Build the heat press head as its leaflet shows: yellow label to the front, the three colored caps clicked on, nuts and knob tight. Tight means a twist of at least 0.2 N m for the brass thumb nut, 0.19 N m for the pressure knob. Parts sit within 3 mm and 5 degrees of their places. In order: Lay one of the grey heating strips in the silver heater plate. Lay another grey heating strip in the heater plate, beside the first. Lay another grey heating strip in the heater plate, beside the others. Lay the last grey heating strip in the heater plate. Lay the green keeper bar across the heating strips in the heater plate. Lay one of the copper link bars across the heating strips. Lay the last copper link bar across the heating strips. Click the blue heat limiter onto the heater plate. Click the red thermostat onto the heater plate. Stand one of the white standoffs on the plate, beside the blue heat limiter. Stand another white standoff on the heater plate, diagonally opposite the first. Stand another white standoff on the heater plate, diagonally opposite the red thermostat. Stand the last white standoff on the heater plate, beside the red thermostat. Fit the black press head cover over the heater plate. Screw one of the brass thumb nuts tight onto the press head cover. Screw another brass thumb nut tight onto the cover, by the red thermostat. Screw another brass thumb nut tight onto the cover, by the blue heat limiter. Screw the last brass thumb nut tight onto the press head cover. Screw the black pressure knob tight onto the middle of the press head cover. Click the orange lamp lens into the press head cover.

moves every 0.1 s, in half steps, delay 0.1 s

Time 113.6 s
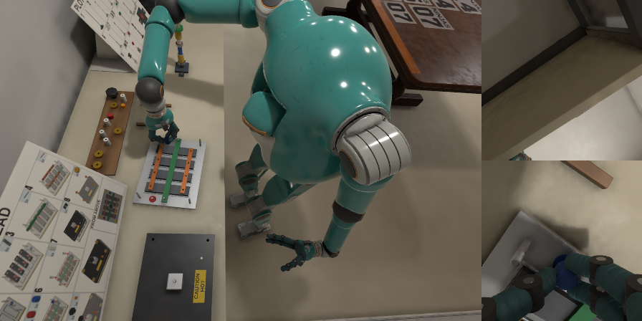C560 R455688372503600502580496560004t500489645i512511646m488511647e458612444 L562734286402484487520442421126t500575645i512426647m488426647e605672309

R500514500
R500518500t500525486m500477488
R500522500
R500522500t500526485m500479490
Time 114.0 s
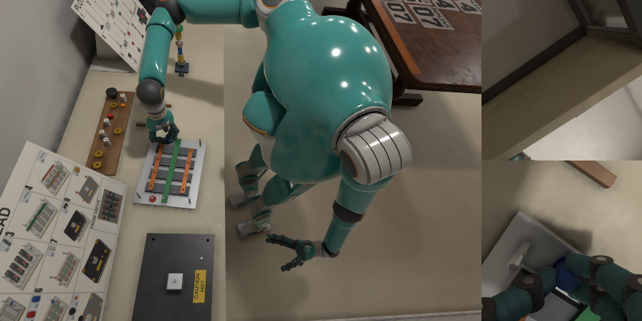C560 R455689372503600502580497560004t500489645i512511646m488511646e459613444 L562734286402484487520442421126t500575645i512426647m488426647e605672309

R500522500
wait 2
R502512501
R502504501
R502498501
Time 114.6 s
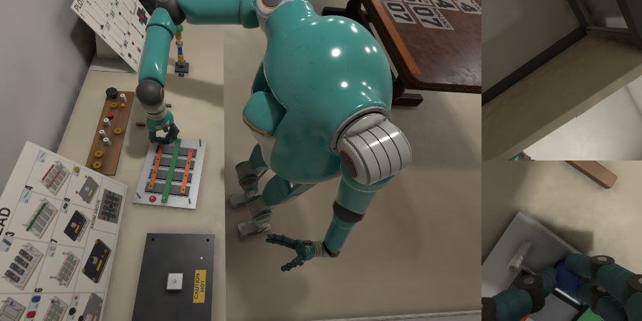C560 R455690372503600502580496560004t500490644i512511646m488511646e459613444 L562734286402484487520442421126t500575645i512426647m488426647e605672309

R500494500
R500494500
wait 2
Rt500514493i500489495m500489495
Rt500501500i500499500m500499500
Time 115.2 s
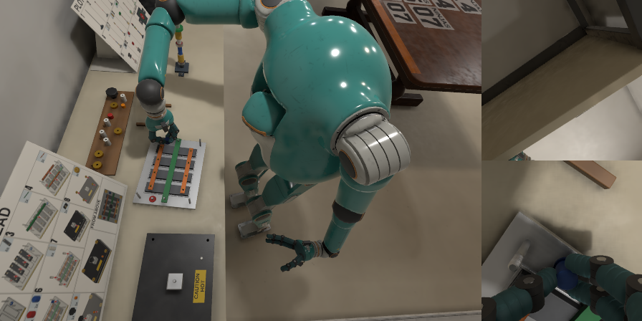C560 R455689372503600502580496560004t500489645i512511646m488511646e459613444 L562734286402484487520442421126t500575645i512426647m488426647e605672310

Rt500499500i500501500m500501500
Rt500498500i500502500m500503500
Rt500497499i500503499m500503499
Ri500503499m500503499
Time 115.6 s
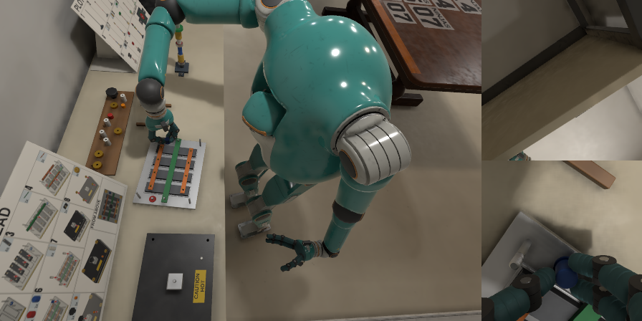C560 R455689372503600502580497560011t500486645i512514647m488515647e459613444 L562734286402484487520442421126t500575645i512426647m488426647e605672309

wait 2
Rt500499500
R500500500t500498500
R500492500t500498501
R500480500t500498501
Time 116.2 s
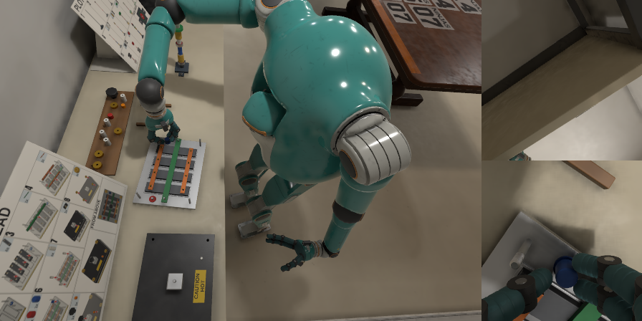C560 R455688372503600502580496560016t500484645i512516646m488517646e459613444 L562734286402484487520442421126t500575645i512426647m488426647e605672309

R499462502500504500500
R494448503500508500500
R479442510500514500500
R460444516499524502500
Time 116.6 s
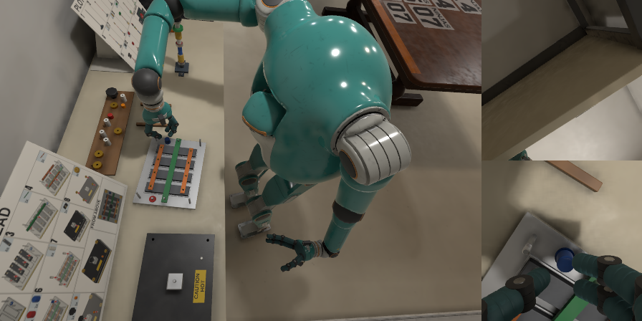C560 R454679373503600501582497557017t500482645i512516646m488517646e458609445 L562734286402484487520442421126t500575645i512426647m488426647e605672309

R442454524500530500500e502464519
R428466530500534500500
R422478534499534502500
R418488536499534502500
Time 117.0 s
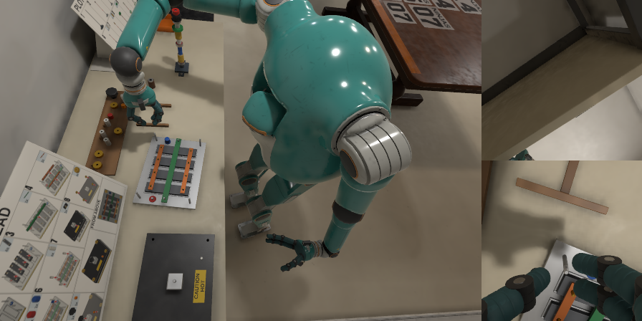C560 R440670378503600501593497536017t500482645i512516646m488517646e458602449 L562734286402484487520442421126t500575645i512426647m488426647e605672309

R416492536501536503500
R418496536501536503500
R419500535501534503500
R416504536501534503500
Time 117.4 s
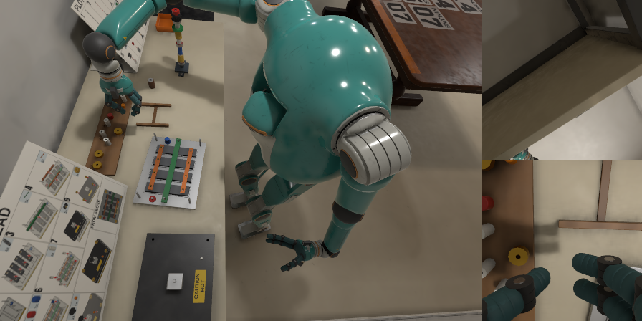C560 R422669386502600500599498510017t500482645i512516646m488517646e459600451 L562734286402484487520442421126t500575645i512426647m488426647e605672309

R417508534501534503500
R420516533501534503500
R431528529501532503500
R448540523501528503500
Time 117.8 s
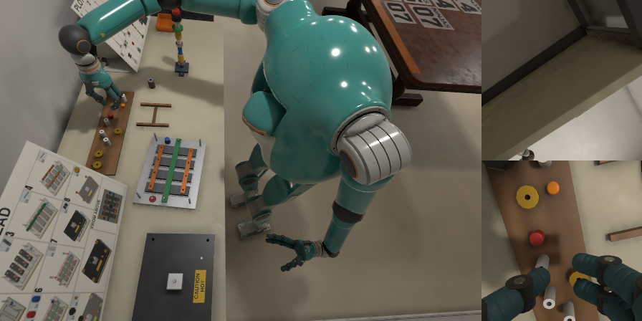C560 R404671393501600500599499485017t500482645i512516646m488517646e457602446 L562734286402484487520442421126t500575645i512426647m488426647e605672309

R469544516501520503500
R487538507501512503500
R496526503501506503500
R500514500
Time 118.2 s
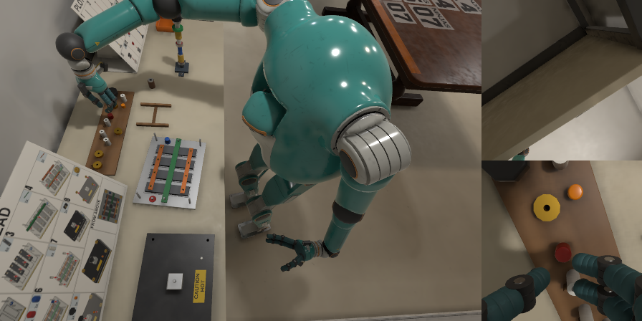C560 R399680396500600501596500472017t500482645i512516646m488517646e457606441 L562734286402484487520442421126t500575645i512426647m488426647e605672309

R500504500500500500500
hold
hold
Rt500496500i500504500m500504500
hold
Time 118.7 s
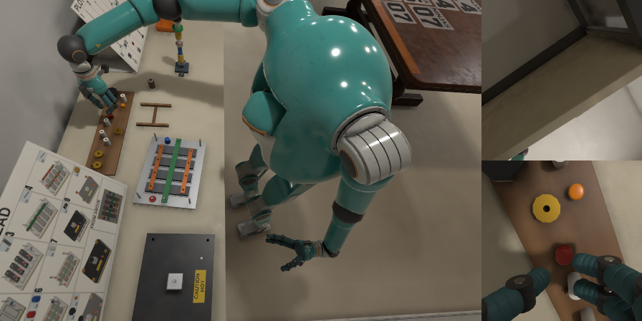C560 R399681396500600500596500471017t500482645i512516646m488517646e457607441 L562734286402484487520442421126t500575645i512426647m488426647e605672309

hold
hold
hold
hold
R500508500
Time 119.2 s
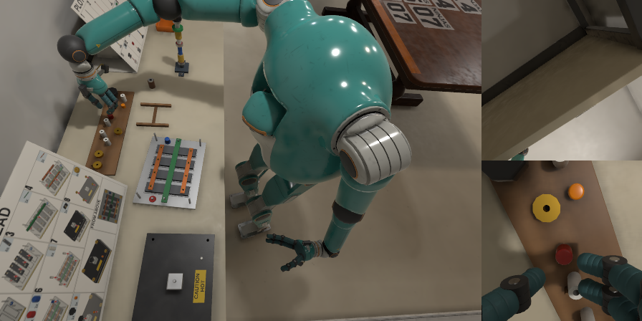C560 R399681396500600500596500471025t500478645i512520646m488521646e457607441 L562734286402484487520442421126t500575645i512426647m488426647e605672309

R499518502
R499530502
R498538504
R499538502498500499500
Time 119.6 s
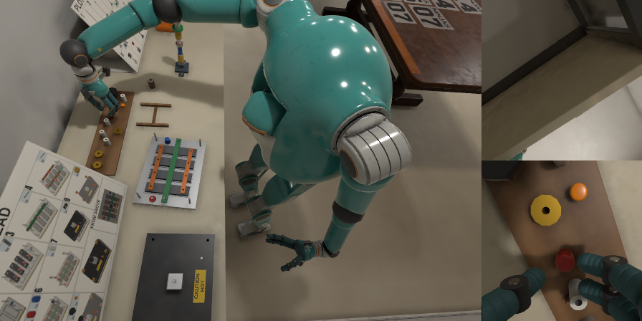C560 R398686396500600501596500471025t500478645i512520646m488521646e457610439 L562734286402484487520442421126t500575645i512426647m488426647e605672309

R500530500
R499518497
R500508500
hold
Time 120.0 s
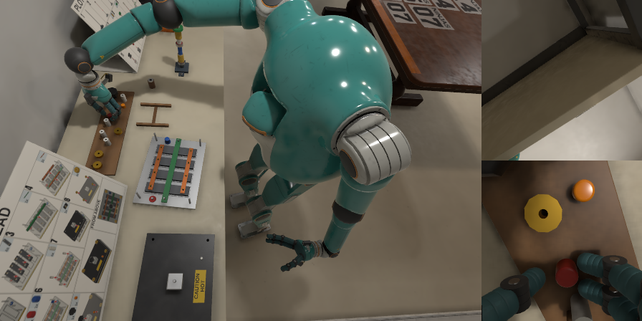C560 R398691396500600500596500471025t500478645i512520646m488521646e457613438 L562734286402484487520442421126t500575645i512426647m488426647e605672309

hold
hold
Rt500505500i500496500m500496500
hold
Rt500505500m500496500
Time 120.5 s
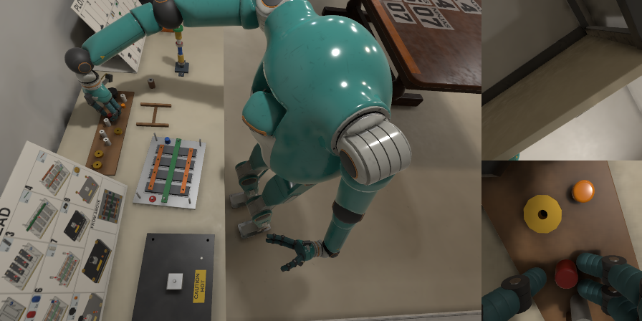C560 R398691396500600500596500471021t500480645i512519646m488519646e457613438 L562734286402484487520442421126t500575645i512426647m488426647e605672309

Rt500505500i500496500m500496500
Rt500505500i500496500m500496500
Rt500505500i500496500m500496500
Rt500505500i500496500m500496500
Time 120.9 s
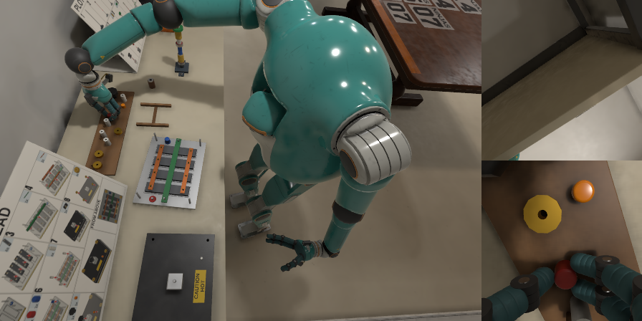C560 R398691396500600500596500471010t500487646i512514647m488514646e457613438 L562734286402484487520442421126t500575645i512426647m488426647e605672309

Rt500500499i500501500m500495500
Rt500506497i500496498m500496498
Rt500516492i500488495m500489495
Rt500521490i500485494m500486494
Rt500519491m500487494
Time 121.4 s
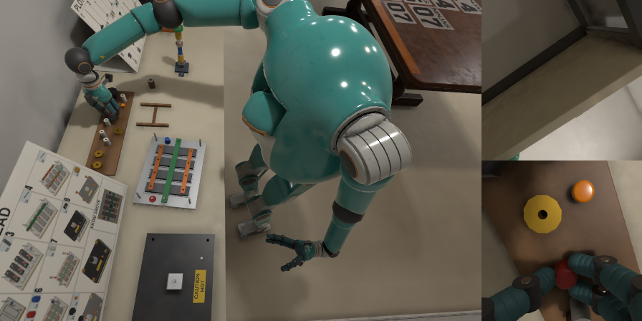C560 R398691396500600500596500471006t500489645i512513646m488512646e457613438 L562734286402484487520442421126t500575645i512426647m488426647e605672309

R500492500i500485494
R500478500i500484493m500486494
R503460495500502500500
R507448486500504500500t500518491i500483493
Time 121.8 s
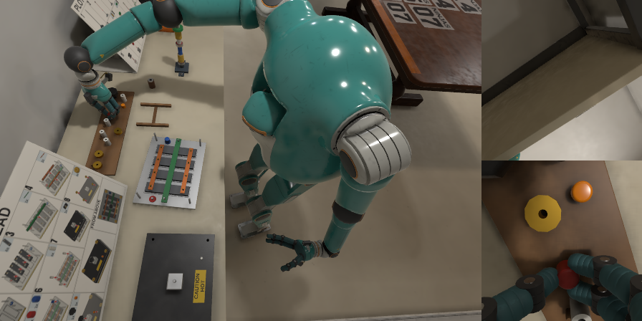C560 R399689396500600500596500471005t500490644i512513646m488511646e457612439 L562734286402484487520442421126t500575645i512426647m488426647e605672309

R520444470500504500500t500519490m500486494
R533448449500506500500
R544456433500508500500i500482492m500485493
R553470419500508500500t500520489
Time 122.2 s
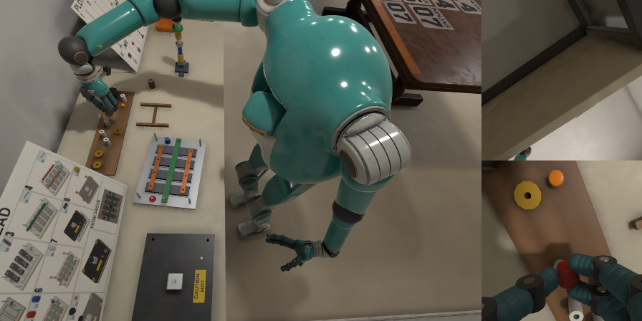C560 R404676388500600500594500467004t500490644i512513646m488511646e456605440 L562734286402484487520442421126t500575645i512426647m488426647e605672309

R557482415501508498500m500484493
R558492413501508498500
R557496412498508499500i500481492
R557498412498508499500
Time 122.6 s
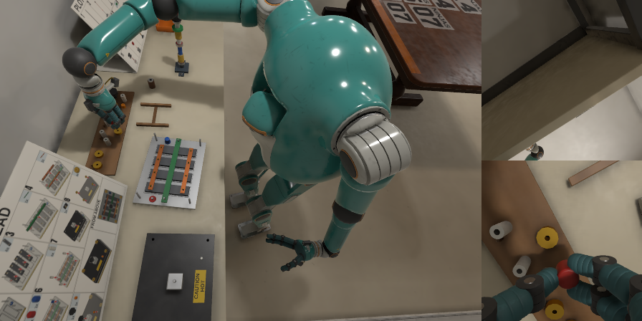C560 R416673370500600500592500462004t500490644i512513646m488511646e455605432 L562734286402484487520442421126t500575645i512426647m488426647e605672309

R557500412500508500500
R558500410500508500500
R558500413498508499500
R557500415498508499500t500521488i500481491m500483492
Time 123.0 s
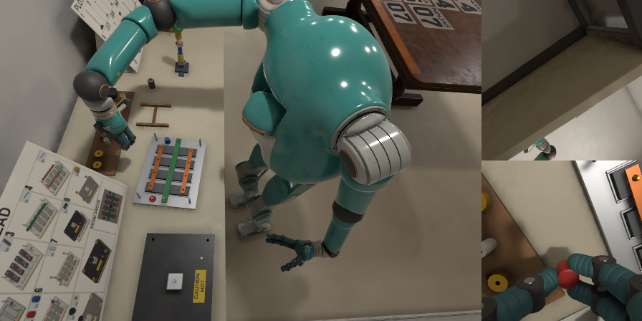C560 R427673353500600500590500457004t500490644i512512646m488511646e455606422 L562734286402484487520442421126t500575645i512426647m488426647e605672309

R556500414500508500500
R557502412500508500500t500522488i500480490
R557508412500508500500t500523487i500479490m500482491
R556516414500508500500
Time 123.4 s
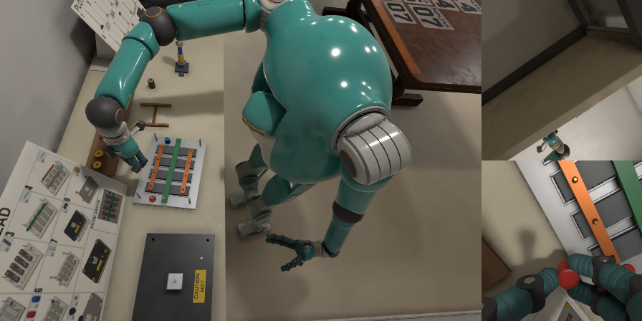C560 R440673334500600499587500451004t500490644i512512646m488511646e457607407 L562734286402484487520442421126t500575645i512426647m488426647e605672309

R548526428499508502500i500479489m500481491
R536538444497506501500
R523542465498504499500
R510542485
